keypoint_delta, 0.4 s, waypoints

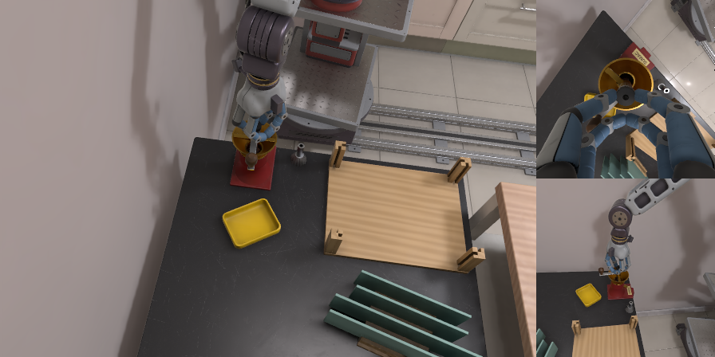R 25 740 577, 0 100 0, 78 0 62, 21, tips 19 -18 146, 18 19 146, -18 5 142, -18 -6 142. Base. Camera 929, 5 85 52, 100 -6 0

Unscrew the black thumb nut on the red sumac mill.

R505500504517499504482500497t499517493i500477490m500490495r500509495 B500500500
